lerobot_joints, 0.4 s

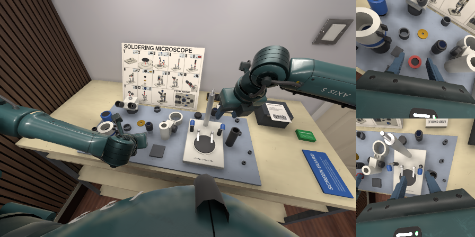R joints 92 38 -86 115 -102 83 -120, 457 -90 1024, 31 13 -94, 30 -95 -3, 48. L joints 80 55 -117 138 -163 90 -64, 398 238 898, 67 24 -71, 34 -94 0, 56. Torso joints 414. Base. Head 10 46. Camera 109 14 1343, 69 12 -72, 17 -99 0
{"right_j1.pos": 91.7, "right_j2.pos": 38.1, "right_j3.pos": -85.9, "right_j4.pos": 114.9, "right_j5.pos": -102.4, "right_j6.pos": 82.5, "right_j7.pos": -119.8, "right_grip.pos": 43, "left_j1.pos": 80.3, "left_j2.pos": 54.6, "left_j3.pos": -116.8, "left_j4.pos": 137.9, "left_j5.pos": -162.7, "left_j6.pos": 90.1, "left_j7.pos": -63.9, "left_grip.pos": 51, "t1.pos": 413.7, "forward.pos": 0.0, "left.pos": 0.0, "turn_left.pos": 0.0, "pan.pos": 9.9, "tilt.pos": 45.9}

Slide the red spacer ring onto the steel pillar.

{"right_j1.pos": 88.3, "right_j2.pos": 49.2, "right_j3.pos": -86.4, "right_j4.pos": 124.7, "right_j5.pos": -110.3, "right_j6.pos": 73.0, "right_j7.pos": -130.8, "right_grip.pos": 43, "left_j1.pos": 79.4, "left_j2.pos": 54.2, "left_j3.pos": -117.2, "left_j4.pos": 137.0, "left_j5.pos": -163.7, "left_j6.pos": 89.7, "left_j7.pos": -63.4, "left_grip.pos": 51, "t1.pos": 413.7, "forward.pos": -0.1, "left.pos": 0.0, "turn_left.pos": 0.0, "pan.pos": 9.8, "tilt.pos": 45.9}
